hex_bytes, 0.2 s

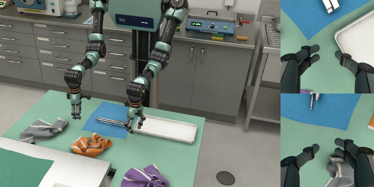R -324 973 1278, 0 100 0, -3 0 -100, 32, tips 0 -25 146, 12 24 147, -12 24 147. L -15 979 1170, 0 100 0, 78 0 62, 32, tips 0 25 145, 12 -24 147, -12 -24 147. Base. Camera 1884, 1 55 84, 100 -1 0

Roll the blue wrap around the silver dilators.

84C85283880A8088EFBE680080080080080080080080080082E7A28277F4807620C05800800800800800800800800800800800800
